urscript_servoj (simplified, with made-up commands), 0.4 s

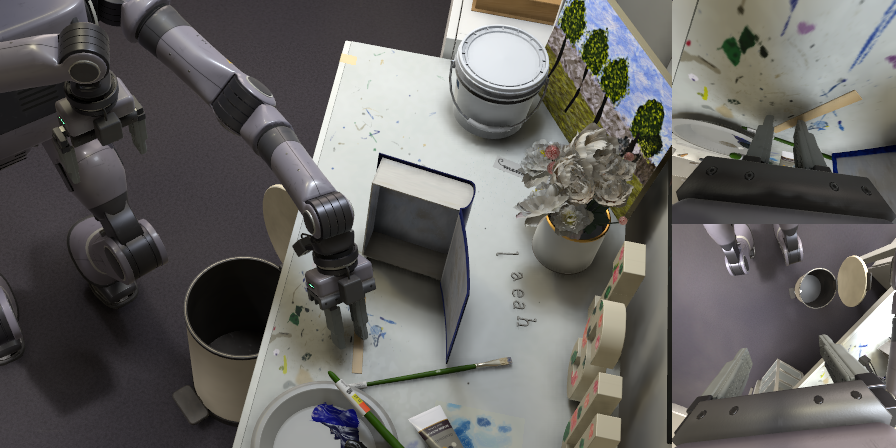R joints 133 -9 -102 57 -45 98 -115, 398 66 1020, 0 0 -100, 0 100 0, 94. L joints 73 19 -39 39 46 -69 2, 721 293 774, 53 -10 -84, 10 99 -6, 30. Torso joints 197. Camera 1287 -206 2141, -45 36 -82, 55 83 6
right: servoj([2.3188, -0.1614, -1.7819, 0.9940, -0.7778, 1.7189, -2.0072])
right: rq_move(0)
left: servoj([1.2658, 0.3320, -0.6887, 0.6760, 0.8094, -1.2092, 0.0436])
left: rq_move(174)
set_torso([0.197])

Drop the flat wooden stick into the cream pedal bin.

right: servoj([2.3172, -0.1629, -1.7824, 0.9906, -0.7781, 1.7199, -2.0088])
left: servoj([1.2355, 0.3367, -0.6904, 0.7130, 0.8005, -1.2043, 0.0637])
